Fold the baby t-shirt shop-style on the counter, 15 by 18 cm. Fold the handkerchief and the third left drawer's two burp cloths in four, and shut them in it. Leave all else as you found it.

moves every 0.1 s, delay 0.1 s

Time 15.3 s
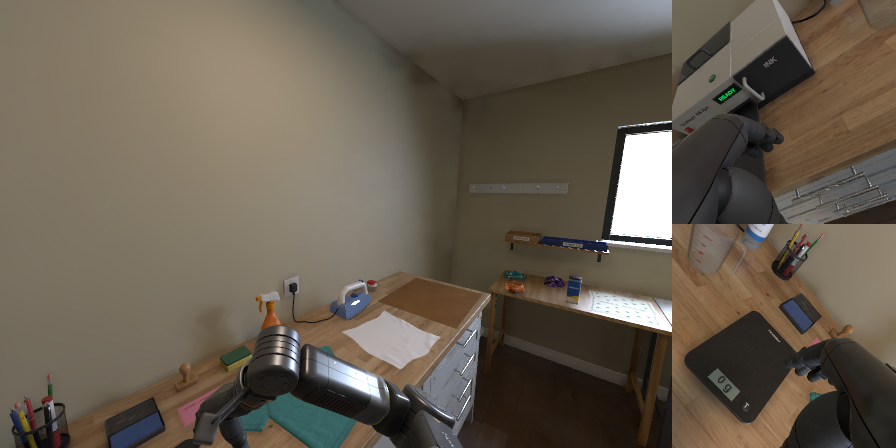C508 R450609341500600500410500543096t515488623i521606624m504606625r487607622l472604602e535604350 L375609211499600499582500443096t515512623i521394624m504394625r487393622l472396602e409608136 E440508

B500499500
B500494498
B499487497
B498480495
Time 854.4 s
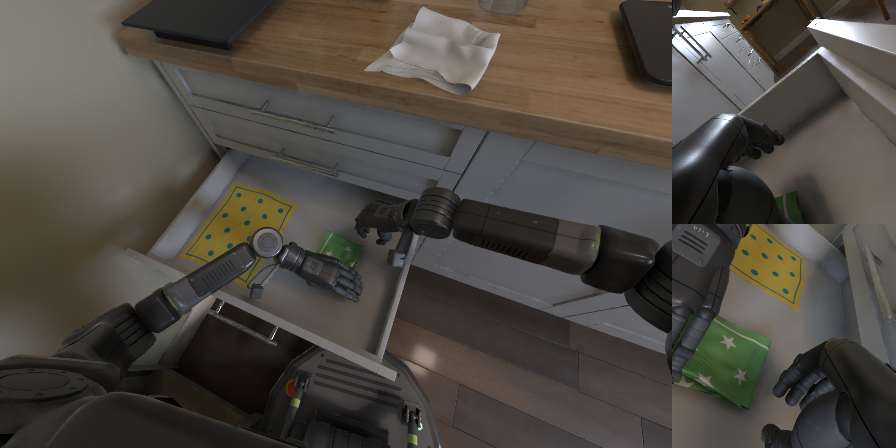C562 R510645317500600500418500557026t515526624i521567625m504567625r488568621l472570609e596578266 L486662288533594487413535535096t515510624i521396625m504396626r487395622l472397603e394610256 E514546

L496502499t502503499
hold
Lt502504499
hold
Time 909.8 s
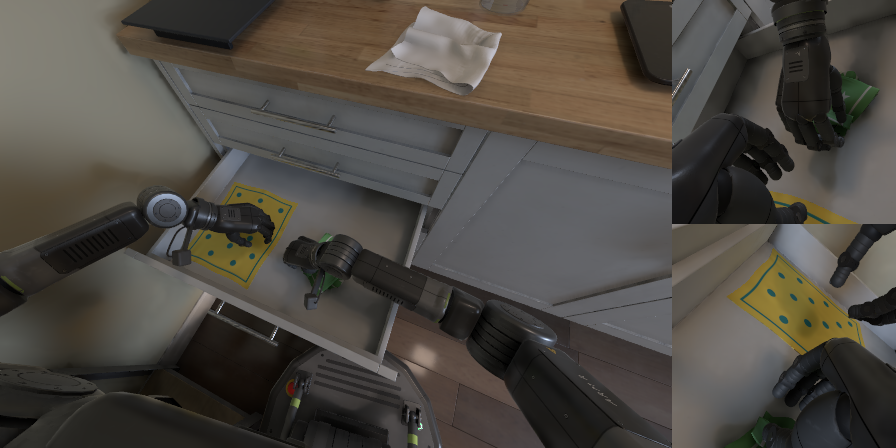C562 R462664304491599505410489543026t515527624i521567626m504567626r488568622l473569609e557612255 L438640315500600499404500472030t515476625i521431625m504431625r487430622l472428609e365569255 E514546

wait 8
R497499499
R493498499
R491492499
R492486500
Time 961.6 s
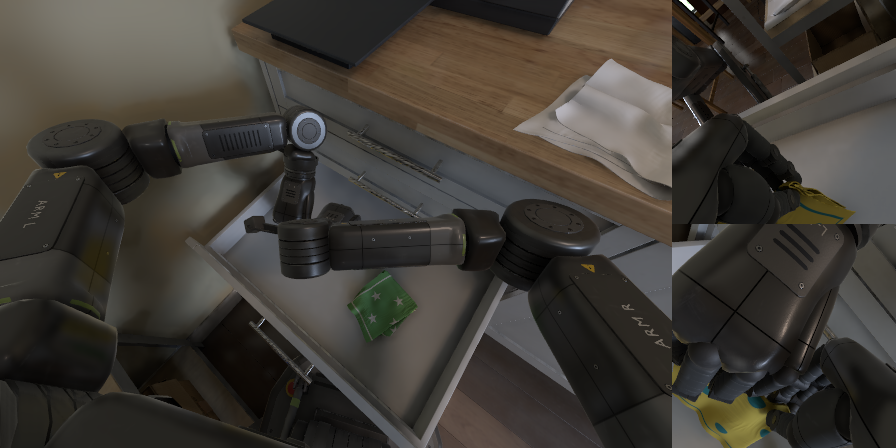C562 R487626309502600500532500595000t517540624i524552626m504550625r487547621l472549609e557579282 L465626317501600500532500595000t513463625i522449626m503449627r487452622l472451610e410560308 E514546

R499496516501488499500e506486504 L494497504500488499500
R501499499500500500500 L503500498500503501500
R501500499 Lr501506497
hold
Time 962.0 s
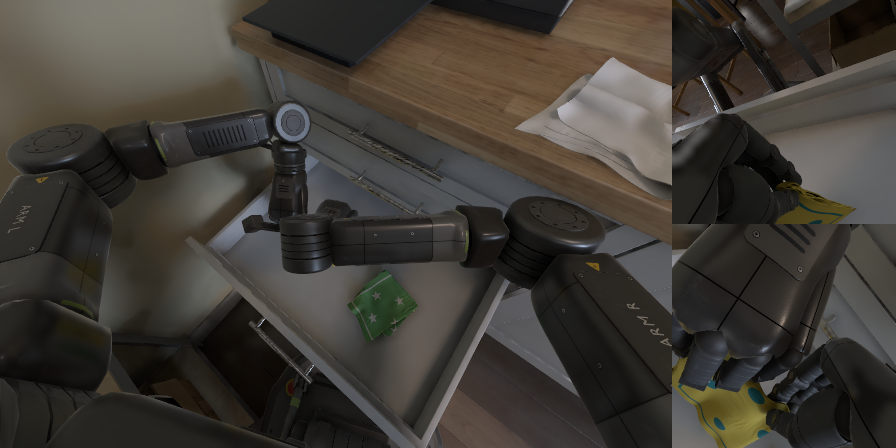C562 R486626310501600498528501596000t517540624i524553627m504550625r487547621l472549609e557579282 L464625317502600500525500597000t512462625i522449626m503448627r487451623l472451610e408560307 E514546

hold
hold
R500499499500500500500e500504498 L500499499
Re499508497
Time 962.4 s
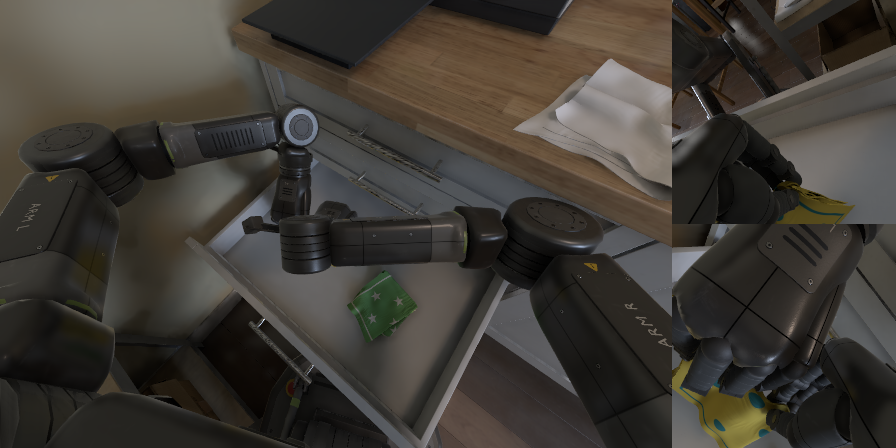C562 R486626310501600498528501596000t517540624i524553627m504550625r487547621l472549609e557579282 L464625317502600500527500596000t512462625i522449626m503448627r487453622l472451610e408561307 E514546

Re499511495
R501499499
hold
hold
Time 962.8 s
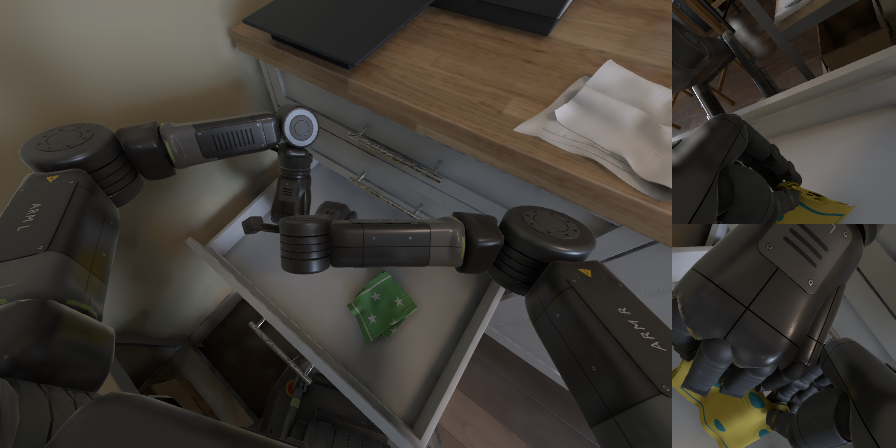C562 R486626310501600498528501596000t517540624i524553627m504550625r487547621l472549609e557582281 L464626317502600499527500596000t512462625i522449626m503448627r487453622l472451610e408561307 E514546

hold
hold
hold
hold
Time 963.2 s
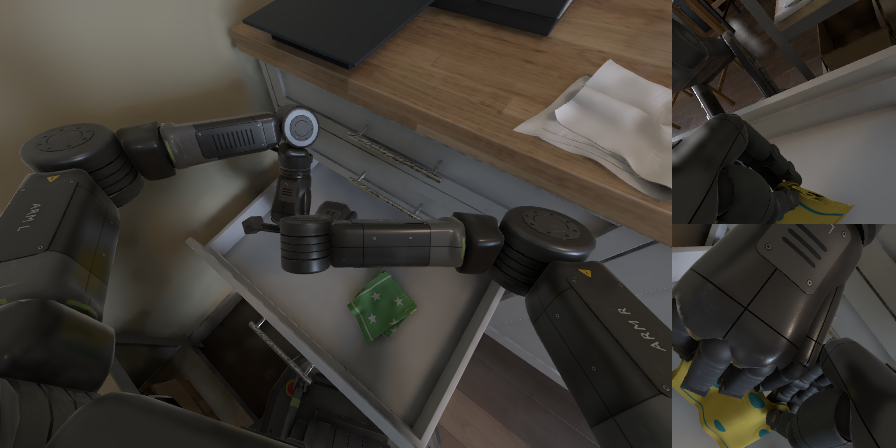C562 R486626310501600498528501596000t517540624i524553627m504550625r487547621l472549609e557582281 L464626317502600499527500596000t512462625i522449626m503448627r487453622l472451610e408561307 E514546

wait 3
B498499498
B489495488
B475490473
B466487463
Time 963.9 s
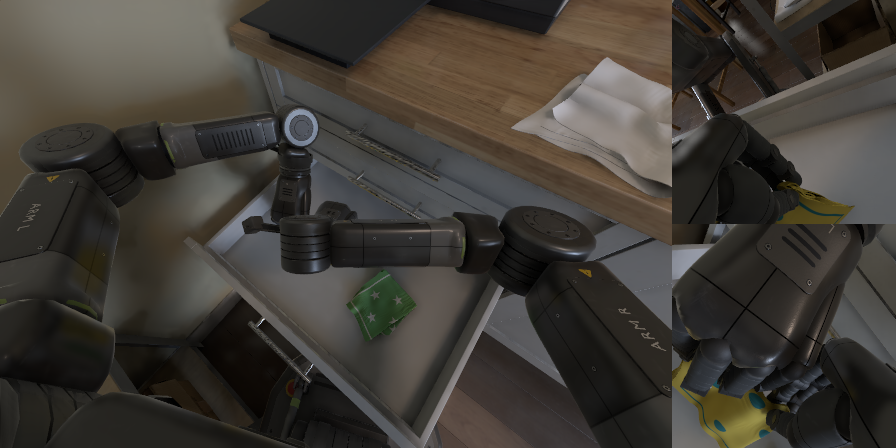C563 R486626309502600498528502596000t517540624i524553627m504550625r487547621l472549609e559581276 L464626316502600499527501596000t512462625i522449626m503448627r487453622l472451610e410560305 E514546

B467488464
B478492477
hold
hold
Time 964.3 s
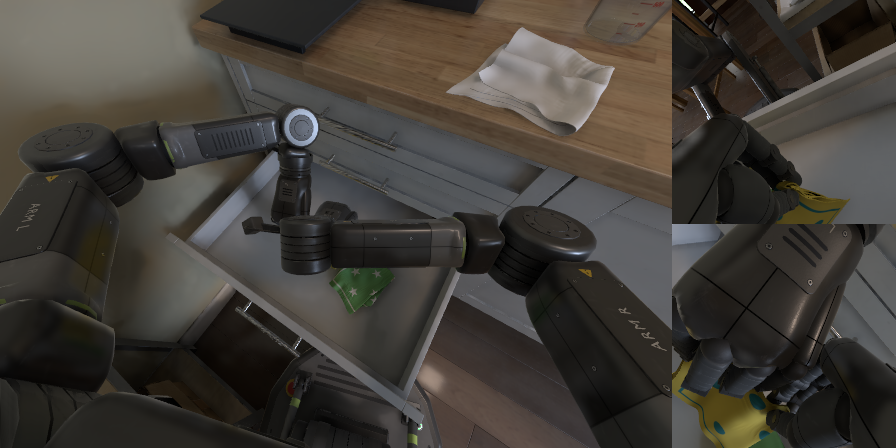C562 R485626311501600499527501596000t517540624i524553627m504550625r487547621l472549609e556582283 L464625318501600500527499596000t512462625i522449626m503448627r487453622l472451610e408561309 E514546

hold
hold
hold
hold
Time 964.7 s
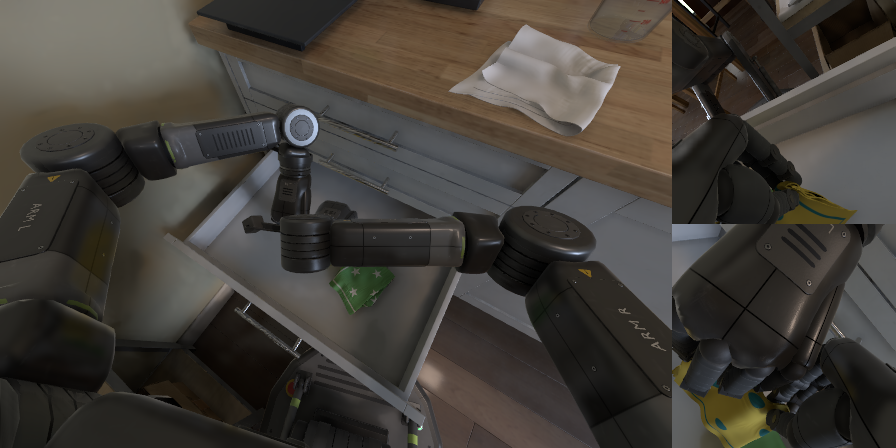C562 R486626310501600498527502596000t517540624i524553627m504550625r487547621l472549609e557582280 L464626317501600499527500596000t512462625i522449626m503448627r487453622l472451610e408561307 E514546

hold
hold
hold
hold
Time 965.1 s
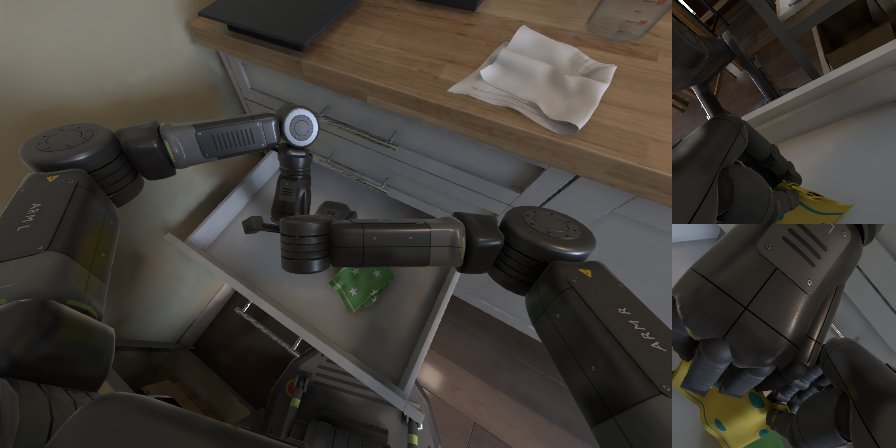C562 R486626310501600498528501596000t517540624i524553627m504550625r487547621l472549609e557582280 L464626317502600499527500596000t512462625i522449626m503448627r487453622l472451610e408561307 E514546

hold
hold
hold
hold
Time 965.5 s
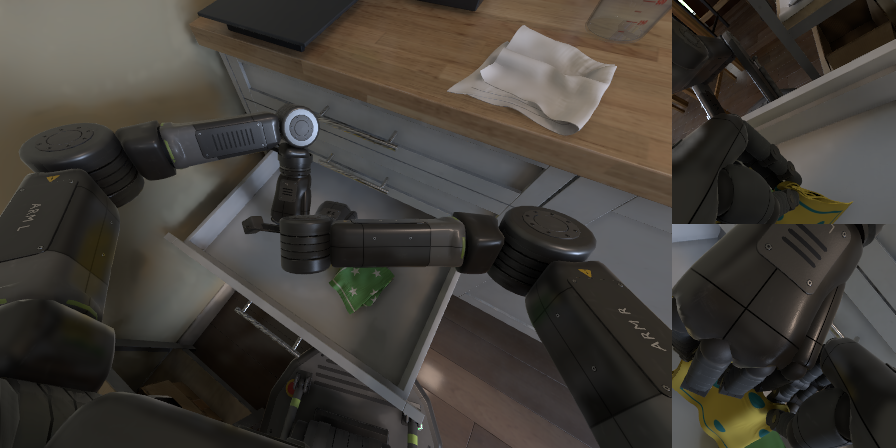C562 R486626310501600498528501596000t517540624i524553627m504550625r487547621l472549609e557582281 L464626317502600499527500596000t512462625i522449626m503448627r487453622l472451610e408561307 E514546

hold
hold
hold
R500499500
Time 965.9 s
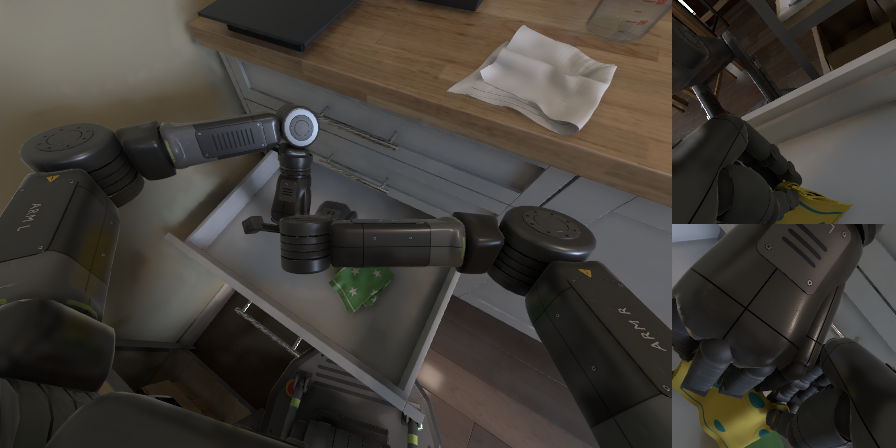C562 R486626310501600498528501596000t517540624i524553627m504550625r487547621l472549609e557582281 L464626317502600499527500596000t512462625i522449626m503448627r487453622l472451610e408561307 E514546

R499498503501499501500 L498499499500499501500
R498497506502497501500 L496499500501497501500
R496497510502494501500 L493498502501494501500r501502499
R494497512501491500500 L491497504500492500500
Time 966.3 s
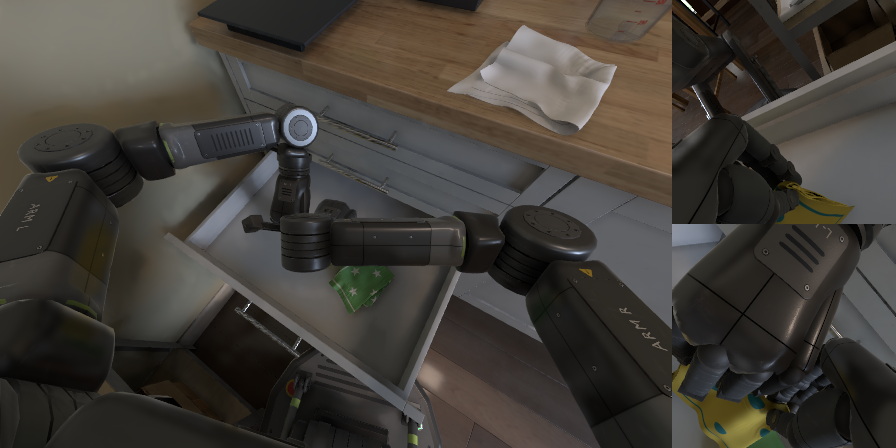C562 R485626312501600500525500597000t517540624i524553627m504550625r487547621l472549609e557581281 L463626318501600500524500597000t513462625i522449626m503448627r487454621l472451610e407561307 E514546

R492497514500489500500 L489497505500490499500
R490496515500488500500 L489497506500488499500
R490496516500487499500 L489496506500487499500
R490496516500487499500 L489496506500487499500
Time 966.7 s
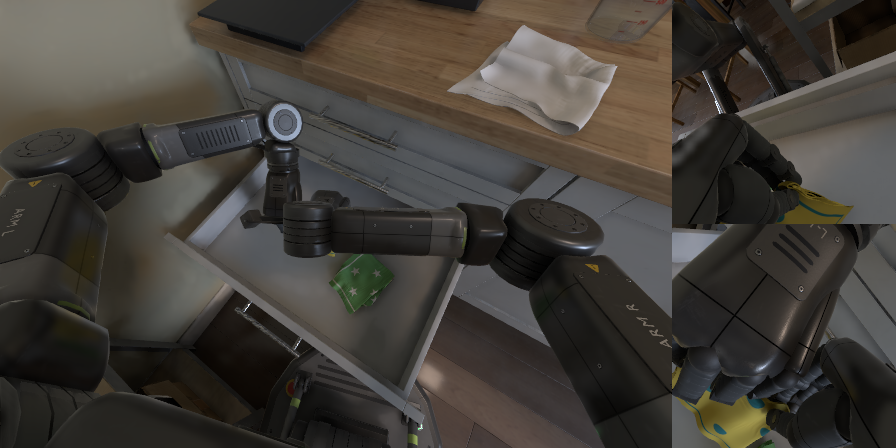C562 R482625317501600500512500599000t517540624i524553627m504550625r487547621l472549609e557579282 L459625320501600500512500599000t513462625i522449626m503448627r487454621l472451610e403560305 E514546

R490497516501487499500 L490497506500487499500
R490498516501488499500 L490498506500487499500
R490498515501487499500e496491504 L491498506500487499500
R490498515500487499500e496491504 L491498506501488499500
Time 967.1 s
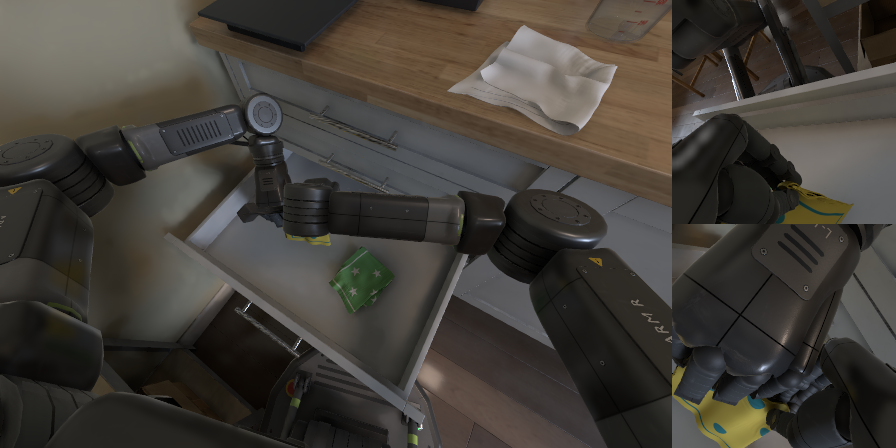C562 R477624325503600500492500600000t517540624i524553627m504550625r487547621l472549609e556575284 L454624323503600500491500600000t512462625i522449626m503448627r487454621l472451610e396560301 E514546

R491498515501487499500e496492503 L492498505501488499500
R491499515501488499500 L492498504501487499500
R490499514501488499500 L493499505501487498500
R490499514502488499500 L493499505502488498500
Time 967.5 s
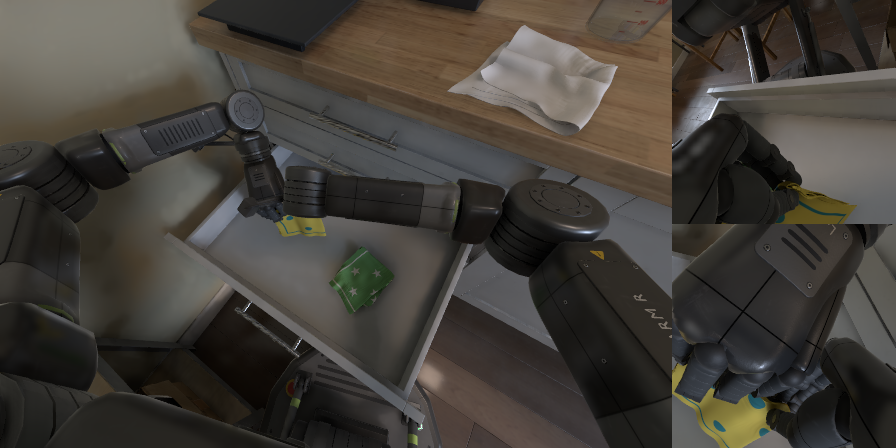C562 R473624331505600502474500597000t517540624i524553627m504550625r487547621l472549609e554572285 L451624325504600502474499597000t512462625i522449626m503448627r487454622l472451610e392560298 E514546

R490499514502487499500 L493499505502488499500
R491499514503487499500 L494499504502487499500e490495493
R490499513503487500500 L494499504503487499500e489496492
R491499513503487500500 L494499504503487499500e489498491
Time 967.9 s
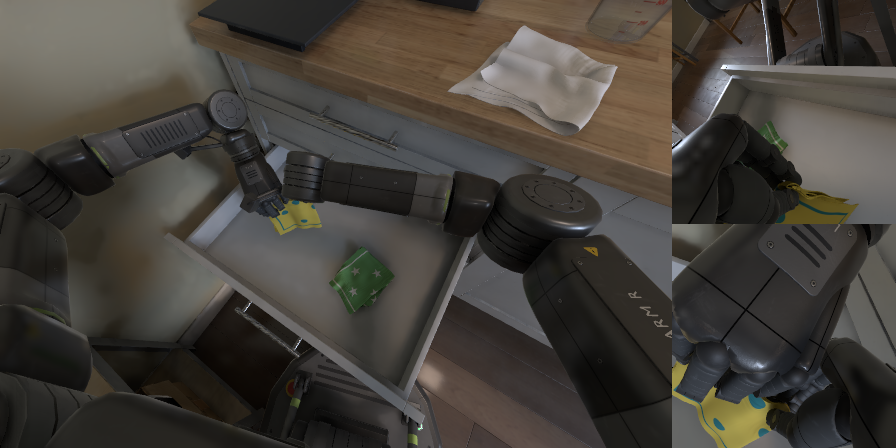C562 R469625337506600505457498590000t517540624i524553627m504550625r487547621l472549609e551571285 L448625328506600505458498591000t513462625i522449626m503448627r487454621l472451610e388558294 E514546

R490499513503487500500 L495499504503487499500
R490499514504488499500 L495499505503487499500
R490500513504488499500 L495500505504487499500
R490500513504487500500 L495500505504487499500
